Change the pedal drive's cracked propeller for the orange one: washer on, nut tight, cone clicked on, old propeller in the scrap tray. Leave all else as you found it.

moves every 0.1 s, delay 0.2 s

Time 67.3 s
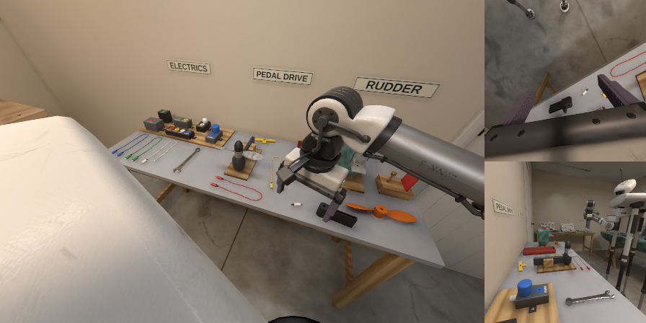C541 R535589315499600501425499566110e596550250

hold
B502502500
B506507500
B512515500
B518522500
B523528500
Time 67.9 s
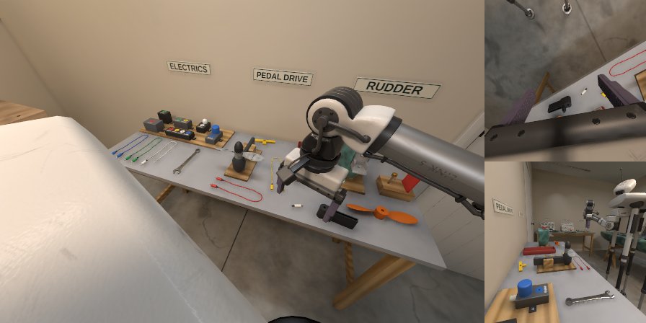C541 R535589315499600501425499566110e596550249

B527532500
B530536500
B532539499
B533540499
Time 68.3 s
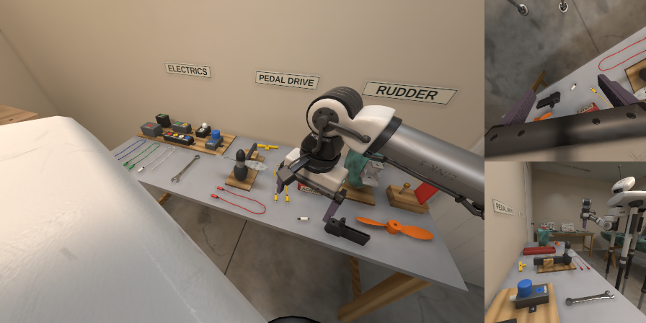C541 R535589315499600501425499566110e596550250

B533538500
B531536500
B527533500
B523529500
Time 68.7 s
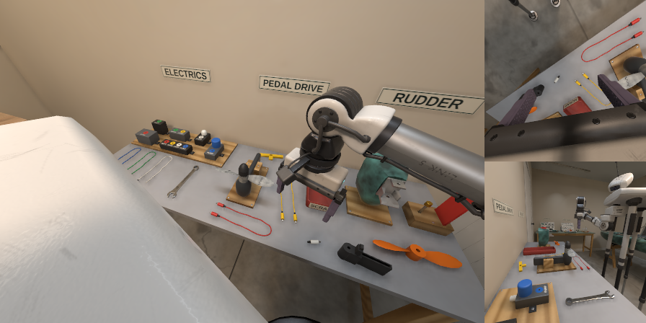C541 R535589315499600501425499566110e596550247

B519523500
B514517500
B508509500
hold
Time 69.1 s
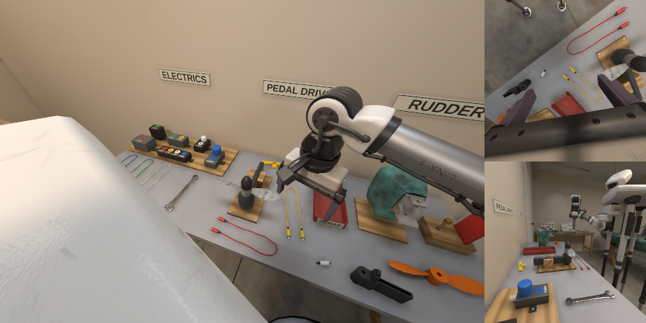C541 R535589315499600501425499566110e596550249

hold
hold
hold
hold
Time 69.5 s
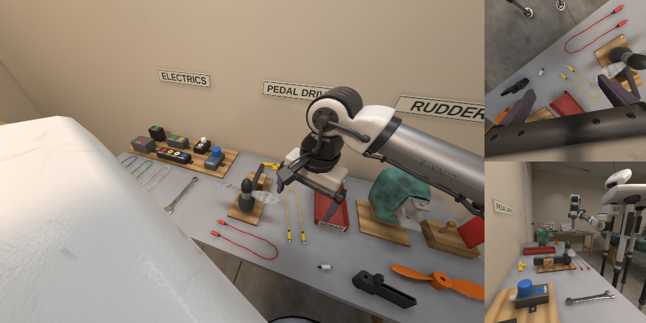C541 R535589315499600501425499566110e596550250

hold
R497501504500507500460
R492502509499515499500
R486504517499517499500
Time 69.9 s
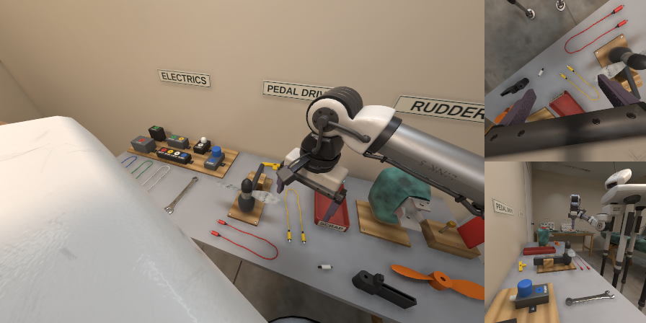C541 R535589315499600501426499567110e596550250

R481506524500517500500e491492530
R478508527501517500500e492501538
R477510528501518500500e492507541
R476510529501518500500e490508541
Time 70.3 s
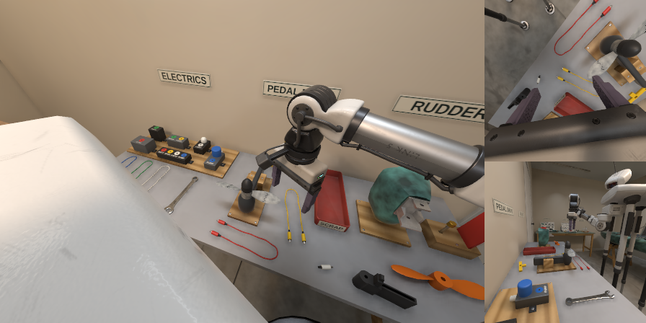C541 R528591323500600500445500584086e593544258

R476510529501517500500e486502537
R477509529500517500500e484499534
R477509529501517500500e484507536
R476509528501517500500e483508535
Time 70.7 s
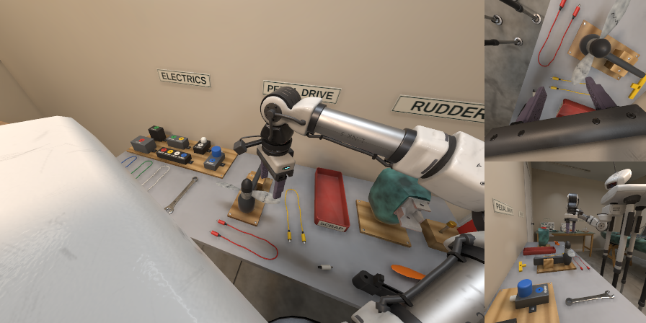C541 R517596335500600500470500595070e587546276

R477509527501517500500
R481507524501517500500
R484505519501517500500e486504520
R489503513500517500500e492512517
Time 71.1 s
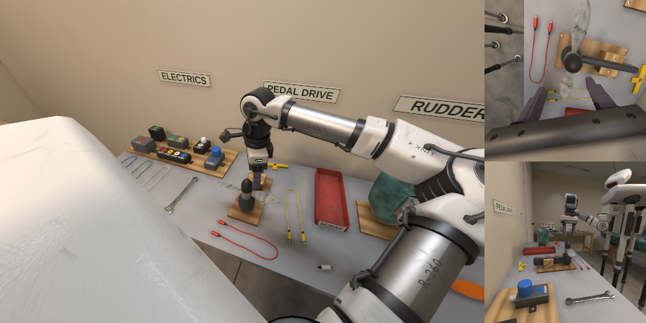C541 R507600347500600500495500600070e579548291

R494502508500516500500e495508510
R497501504501510500500
hold
hold
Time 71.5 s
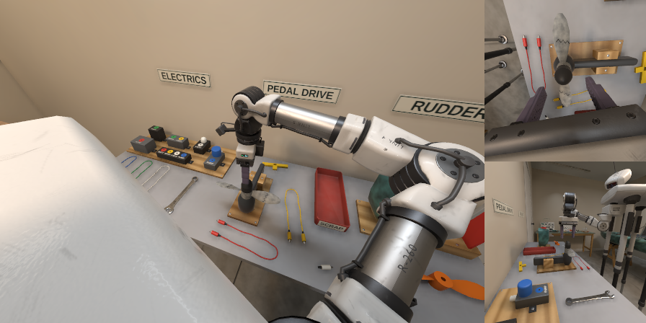C541 R503601352500600500520500598070e575550298

hold
R500501498
R500504497
R499509497
R499515498
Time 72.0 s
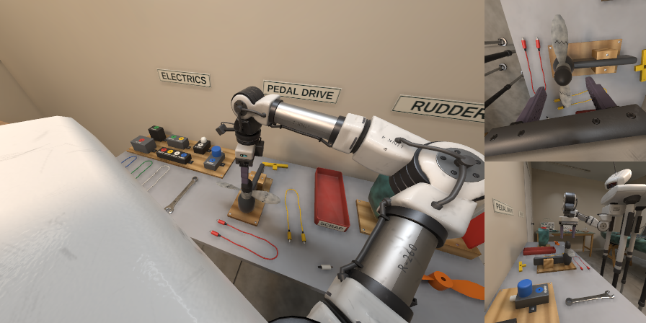C541 R503601352500600500521500598070e575550297

R500525499
R500533500
R500528500
R500516499499500500460
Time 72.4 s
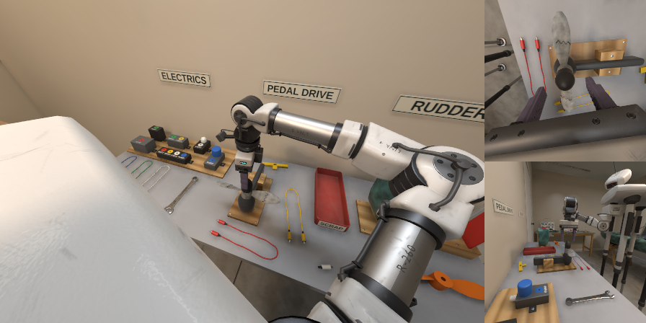C541 R503608351500600500520500598070e576553298

R500507499500500500460
R500503500500500500460
hold
R500500500500500500460
